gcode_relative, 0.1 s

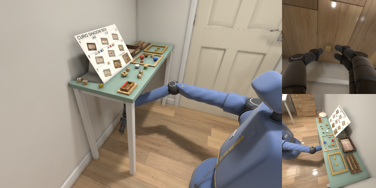R 1021 -120 79, 20 5 -98, -25 97 -1, 34, tips 0 -29 177, 15 27 178, -15 27 178. Base. Camera 309 712 1258, 43 -71 -56, -85 -52 1

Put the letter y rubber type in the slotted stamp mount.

G91 G1 X1.9 Y-0.4 Z-1.9 A0.5 B0.2 C-1.7 S33.7
